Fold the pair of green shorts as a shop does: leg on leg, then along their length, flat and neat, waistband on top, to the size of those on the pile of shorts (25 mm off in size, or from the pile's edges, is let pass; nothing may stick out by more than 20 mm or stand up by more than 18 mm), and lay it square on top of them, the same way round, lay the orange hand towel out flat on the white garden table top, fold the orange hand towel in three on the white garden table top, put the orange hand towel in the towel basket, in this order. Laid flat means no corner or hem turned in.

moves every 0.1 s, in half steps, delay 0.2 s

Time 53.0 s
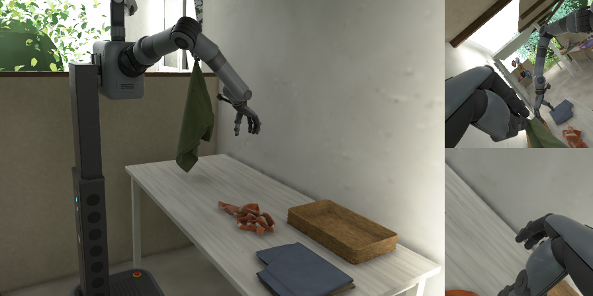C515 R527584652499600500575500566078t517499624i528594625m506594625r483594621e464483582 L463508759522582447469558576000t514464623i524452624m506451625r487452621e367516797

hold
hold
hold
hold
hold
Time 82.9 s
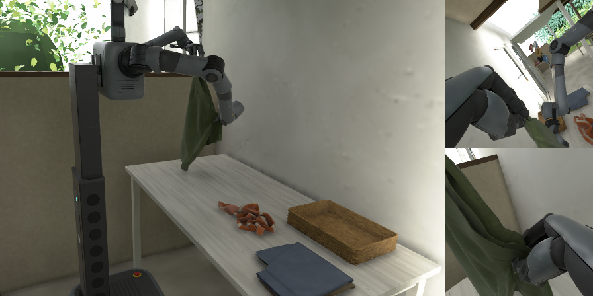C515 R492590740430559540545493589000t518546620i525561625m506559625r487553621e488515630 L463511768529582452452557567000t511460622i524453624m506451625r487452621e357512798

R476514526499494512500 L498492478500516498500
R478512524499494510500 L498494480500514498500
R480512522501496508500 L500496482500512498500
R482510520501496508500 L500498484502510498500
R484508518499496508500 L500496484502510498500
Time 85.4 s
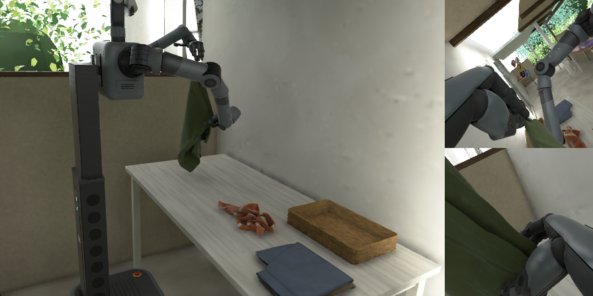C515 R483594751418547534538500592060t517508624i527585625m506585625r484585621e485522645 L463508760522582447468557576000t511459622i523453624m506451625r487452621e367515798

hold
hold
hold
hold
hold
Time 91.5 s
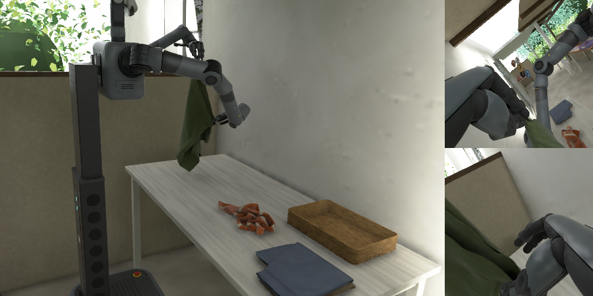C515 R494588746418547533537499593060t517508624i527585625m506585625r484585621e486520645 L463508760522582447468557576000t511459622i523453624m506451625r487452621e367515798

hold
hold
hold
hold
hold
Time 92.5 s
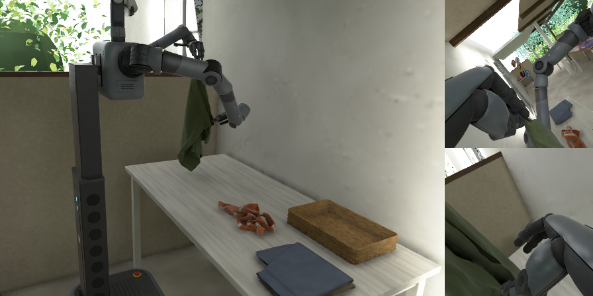C515 R494588746418547533537499593060t517508624i527585625m506585625r484585621e486520645 L463508760522582447468557576000t511459622i523453624m506451625r487452621e367515798

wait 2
R503502488500506500500t500503500i500498500m500497500r500497500
R504502478500512502500t500505500i500496500m500495500r500495500
R502500474500514502500m500495500
R500500474502514500500t500504500i500496500m500496500r500496500
R498502476502516500500t500499500i500500499m500499500r500497500
R496502478500518502500t500509499i500495499m500497499
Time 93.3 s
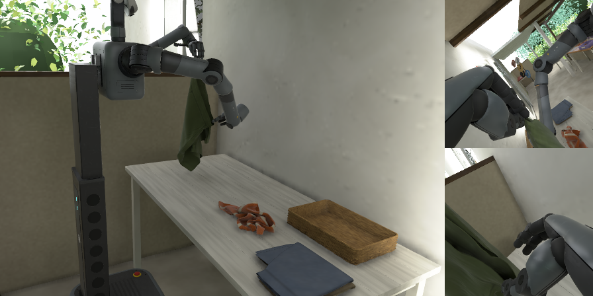C515 R495588742421546540545500589052t517513624i527582625m506580625r484581621e487519638 L463508760522582447468557576000t511459622i523453624m506451625r487452621e367515798

R496502480500518502500t500501500i500498500m500499500e500500456
R496502482500516502500t500508499i500495500m500497499e498504460
R495502484500516502500t500498500i500500501m500500501e494508454
R493504487500518500500e492516453
R493504489502520500500i500501500m500501500e487528451
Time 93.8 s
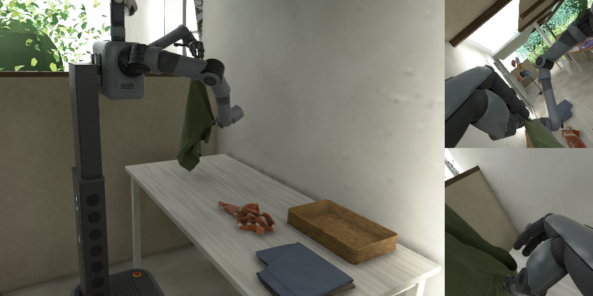C515 R495589737428545553559500581042t517518623i526577624m506577624r485578621e487519625 L463508760522582447468557576000t511459622i523453624m506451625r487452621e367515798

R491504491502520502500
R491504495502518502500
R494504497500516500500
R494504499500512500500
R492506503500508500500
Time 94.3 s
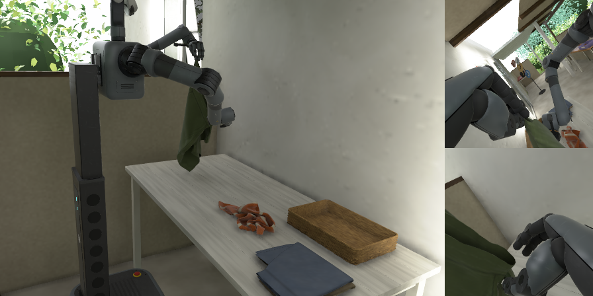C515 R493589735438544565573500569045t517516623i526578625m506578624r485578621e483527612 L463508760522582447468557576000t511459622i523453624m506451625r487452621e367515798

R489510509
R485512513
R484512520
R482516522
R482514522
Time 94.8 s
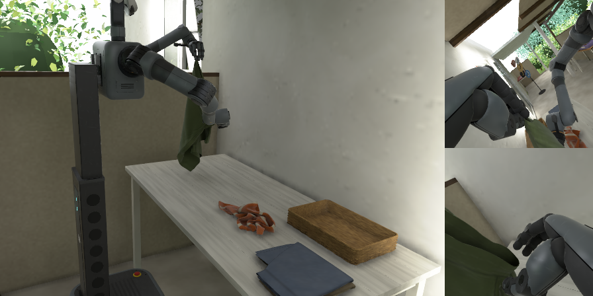C515 R491591737442544568576500565046t517516623i526578625m506578624r485578621e478537608 L463508760522582447468557576000t511459622i523453624m506451625r487452621e367515798

R482512520
R489508511
hold
hold
hold
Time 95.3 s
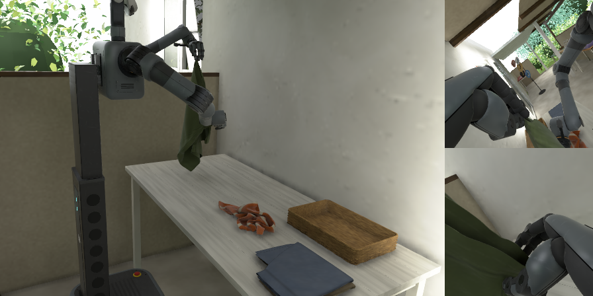C515 R487594742442544568576500565046t517516623i526578625m506578624r485578621e476545611 L463508760522582447468557576000t511459622i523453624m506451625r487452621e367515798

hold
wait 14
Rt500503500i500497500m500497500r500497500
Rt500505500i500495500m500496500r500495500
Rm500496500
Rt500504500i500495500m500496500r500495500
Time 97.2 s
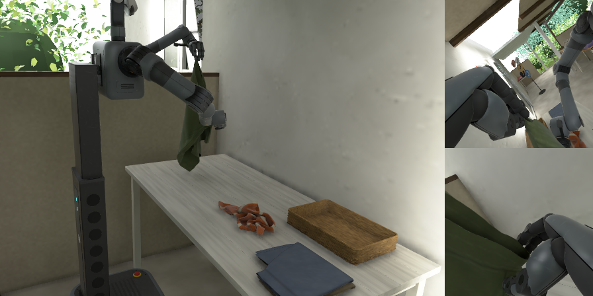C515 R487594742442544568576500565043t517517623i526576625m506577624r485577621e475545611 L463508760522582447468557576000t511459622i523453624m506451625r487452621e367515798

Rt500504500i500495500m500496500r500495500
Ri500495500m500496500r500495500
Rt500504500i500495500m500496500r500495500
Rt500504500i500495500m500496500r500495500
Rt500504500i500495500m500496500r500495500
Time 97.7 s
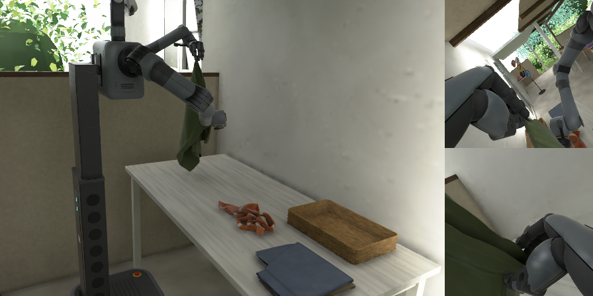C515 R487594742442544568576500565030t517523623i525569625m506570624r485569621e475545611 L463508760522582447468557576000t511459622i523453624m506451625r487452621e367515798

Rt500504500i500495500m500496500r500495500
Rt500504500i500495500m500496500r500495500
Rt500504500i500495500m500496500r500495500
Rt500504500i500495500m500496500r500495500
Rt500504500i500495500m500496500r500495500
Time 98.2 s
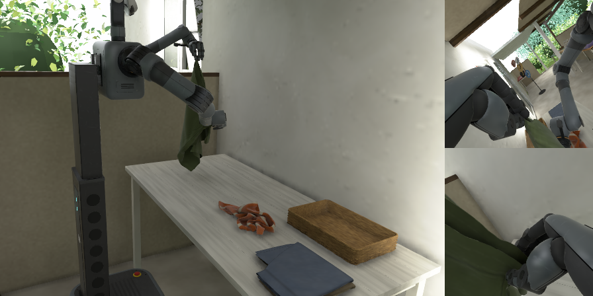C515 R487594742442544568576500565018t517528624i525561625m506564624r486561621e475545611 L463508760522582447468557576000t511459622i523453624m506451625r487452621e367515798

Rt500505500i499495500m500496500r500495500
Rt500505500i499494500m500496500r500495500
Rt500505500i499494500m500496500r500494500
Rt500505500i499494499m500495500r501494500
Rt500505500i499494499m500495500r501494500
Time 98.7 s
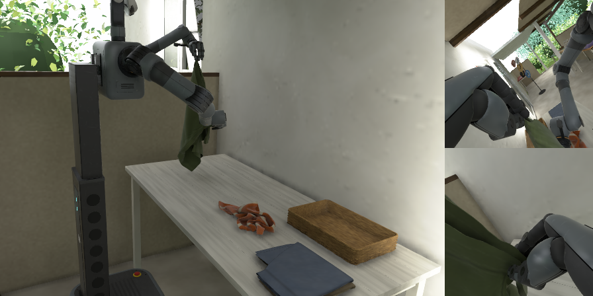C515 R487594742442544568576500565005t517535624i524554625m506558624r487554621e475545611 L463508760522582447468557576000t511459622i523453624m506451625r487452621e367515798

Rt500507499m500495500
Rt500508499m500495500
Rt500503499i500497499m500495500
Rt501505499i500496499m500499500
Rt503521493i499488495m500495497
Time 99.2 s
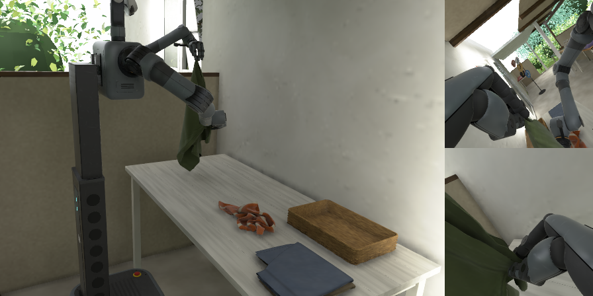C515 R487594742442544568576500565000t516536625i524551625m506552625r487547621e475545611 L463508760522582447468557576000t511459622i523453624m506451625r487452621e367515798

Rt505535485i498480491m500491495
Rt507542478i498474487m500488493
hold
hold
hold
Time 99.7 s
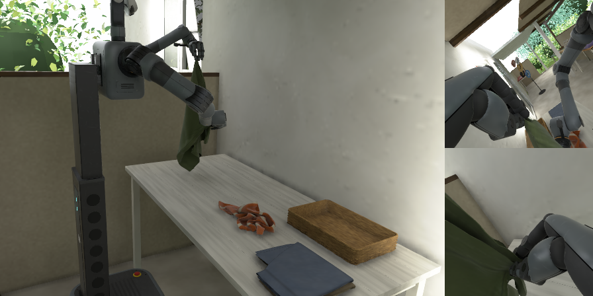C515 R487594742442544568576500565000t515537624i524550625m506552625r487547621e475545611 L463508760522582447468557576000t511459622i523453624m506451625r487452621e367515798

hold
hold
hold
hold
hold
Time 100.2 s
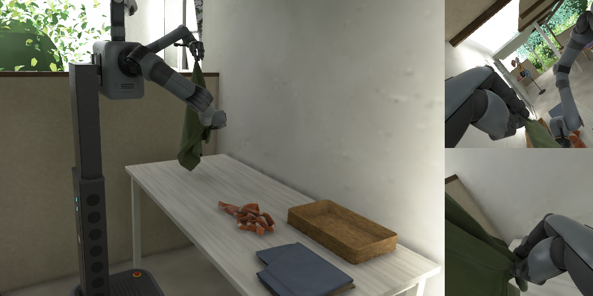C515 R487594742442544568576500565000t515538624i524550625m506552625r487547621e475545611 L463508760522582447468557576000t511459622i523453624m506451625r487452621e367515798

hold
hold
hold
hold
hold
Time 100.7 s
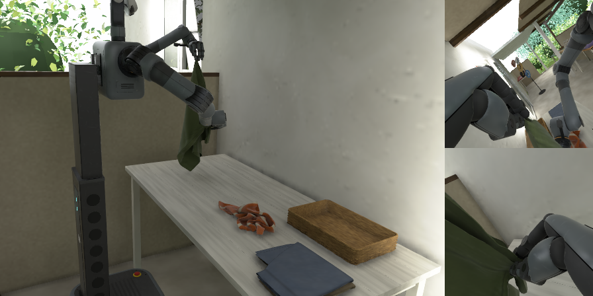C515 R487594742442544568576500565000t515538624i524550625m506552625r487547621e475545611 L463508760522582447468557576000t511459622i523453624m506451625r487452621e367515798

hold
R505498493500500498500 L499502506500496500500
R513494487499502494500 L499504512500492500500e490506501
R516492482497502490500 L497504514498490502500e488516499
R516490480497502490500 L498504516498490502500e488512499
R518486478497502490500 L500508518500488502500e482504500
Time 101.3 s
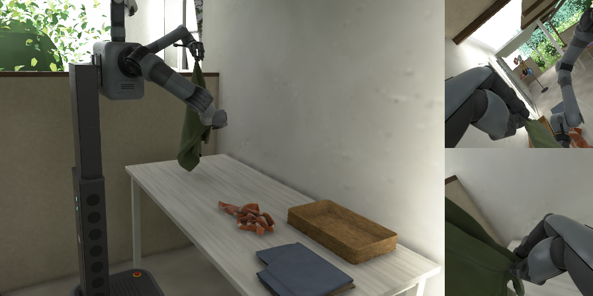C515 R489593740444546568577499564000t515538624i524550625m506552625r487547621e475545609 L463509762523582448465557574000t511459622i523453624m506451625r487452621e366515798

R520488476497502490500 L500512520500486502500
R522484476497502488500 L500510522500486502500
R520484476497502486500 L500512522500486504500
R524482476497504486500 L500512522500484504500
R524480474495504486500 L500516522498484502500
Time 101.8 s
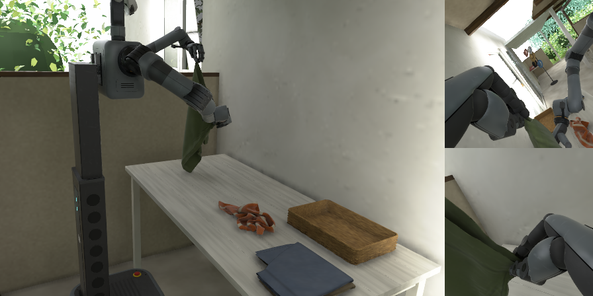C515 R495589734450554568578492563000t515538624i524550625m506552625r487547621e474542604 L464511767528582450455557569000t511459622i523453624m506451625r487452621e361517798

R522476474495502486500 L500516522498484502500
R522476474495502486500 L502518524500482504500
R524474476497504484500 L504520524500482504500
R524474476497504484500 L504522522500482504500
R524470476495504484500 L504524522498480504500
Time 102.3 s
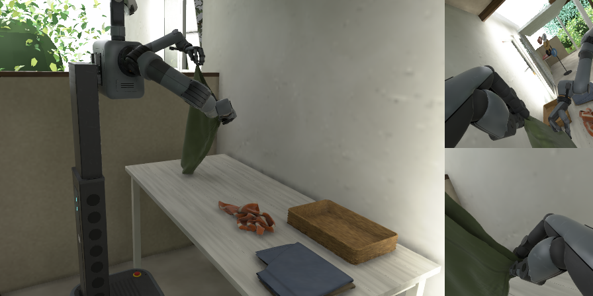C515 R502583727461563567578485561000t515538624i524550625m506552625r487547621e473538598 L464516774533583455443556560000t511459622i523453624m506451625r487452621e355516798

R522468476495504484500 L504524520498480502500e476488498
R522468476495504484500 L506526520500482502500e476490498
R520466478495502484500 L508526519500482504500e482494498
R520466480495502484500 L508528517500480504500e484492498
R520466480497504484500 L510530517498480504500e482492498
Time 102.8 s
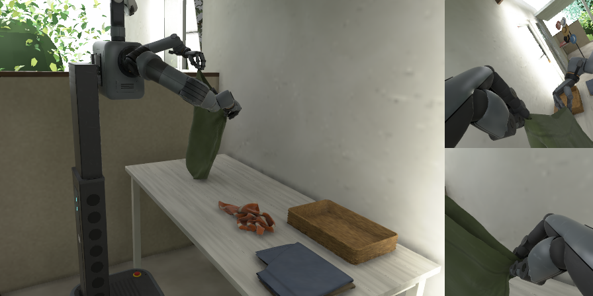C515 R509575720473572564577476559000t515538624i524550625m506552625r487547621e472535592 L466522780538584460431554549000t511459621i523453624m506451625r487452621e349514797

R518466482497504484500 L509530515498482504500e486490499
R519464484495504484500 L509528513500482502500
R515466485495504484500 L511530513500482504500
R515462487497502484500 L511528511500482504500
R515468487495502486500 L511530507500482502500
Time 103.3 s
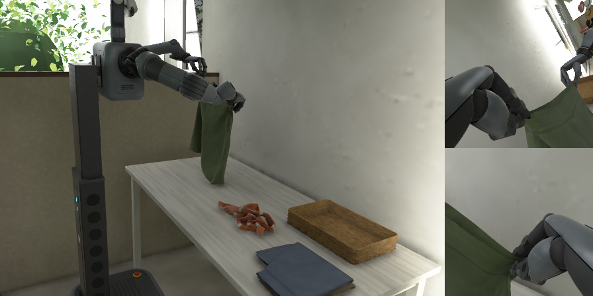C515 R515565715487578561575467557000t515538624i524550625m506552625r487547621e471530588 L469530785541585467422552535000t511459621i523453624m506451625r487452621e345512797

R513466491497504486500 L513530507500482502500
R511466491497504486500 L513528507498484504500
R509470491495502486500 L513526507498486502500
R510470495495502488500 L513526505500486502500
R508474495497502490500 L512524503500486502500
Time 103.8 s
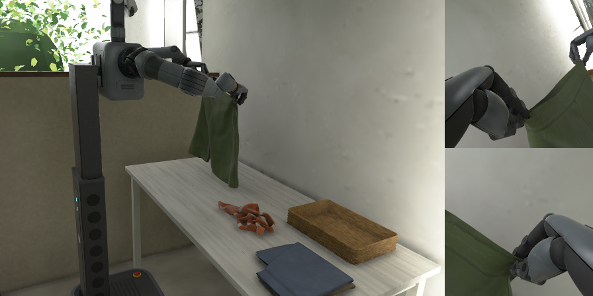C515 R519555712500581558572459557000t515538624i524551625m506552625r487547621e471525585 L473538787543586472416550521000t511459621i523453624m506451625r487452621e344511796

R508474495497502490500 L510522501500486502500
R506476495497502490500 L510522499500488502500
R504478498497502490500 L508518501500490502500
R504482498497502492500 L508514499500490502500
L504510500
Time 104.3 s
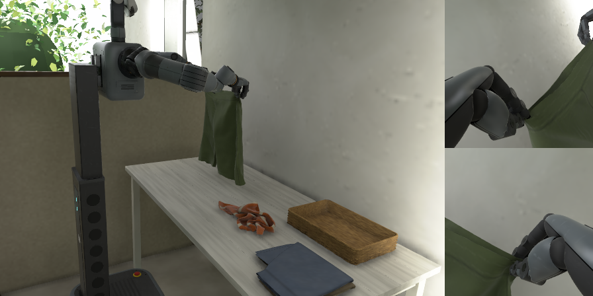C515 R521548711509583555569455557000t515538624i524551625m506552625r487547621e471522585 L476544788545587477413548511000t511459621i523453624m506451625r487452621e345509797

R500498500
hold
hold
hold
hold
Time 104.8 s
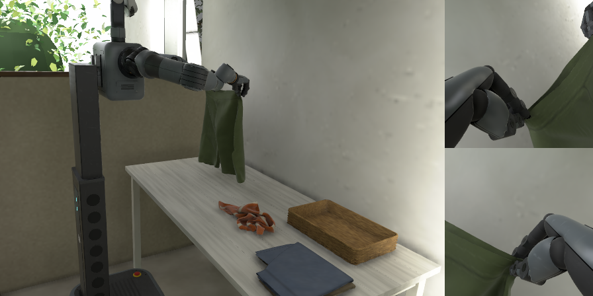C515 R522546711511583555568453557000t515538624i524551625m506552625r487547621e471521585 L477546788545587479412547508000t511459621i523453624m506450625r487452621e346509797

hold
hold
hold
hold
hold
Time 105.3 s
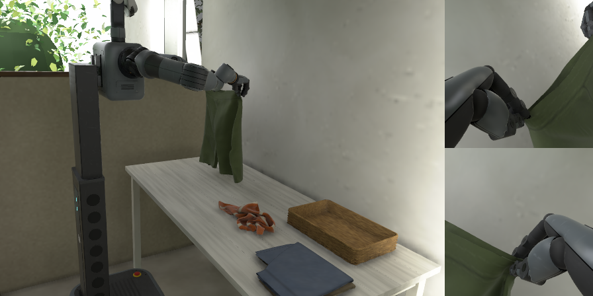C515 R522546711511583555568453557000t515538624i524551625m506552625r487547621e471521585 L477546788545587479412547508000t511459621i523453624m506450625r487452621e346509797

hold
hold
hold
hold
hold
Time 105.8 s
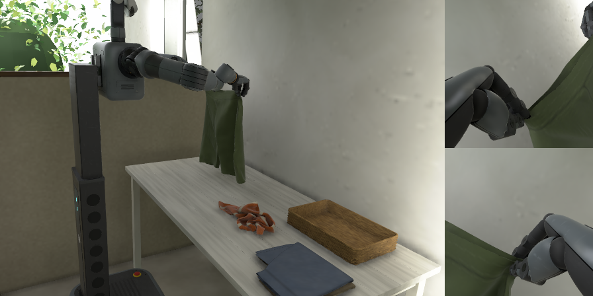C515 R522546711511583555568453557000t515538624i524551625m506552625r487547621e471521585 L477546788545587479412547508000t511459621i523453624m506450625r487452621e346509797

hold
hold
hold
hold
hold
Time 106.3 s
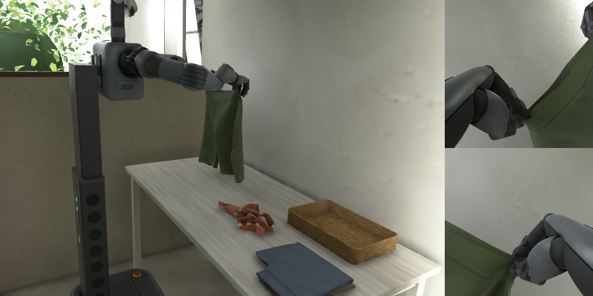C515 R522546711511583555568453557000t515538624i524551625m506552625r487547621e471521585 L477546788545587479412547508000t511459621i523453624m506450625r487452621e346509797

hold
hold
hold
hold
hold
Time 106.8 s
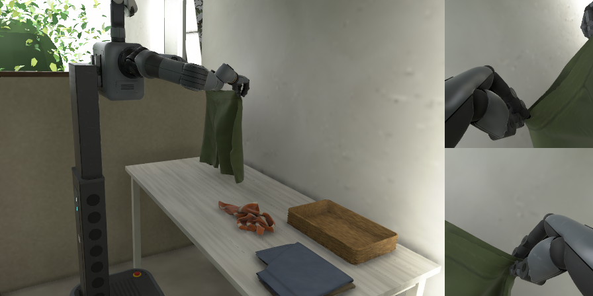C515 R522546711511583555568453557000t515538624i524551625m506552625r487547621e471521585 L477546788545587479412547508000t511459621i523453624m506450625r487452621e346509797

hold
hold
hold
hold
hold
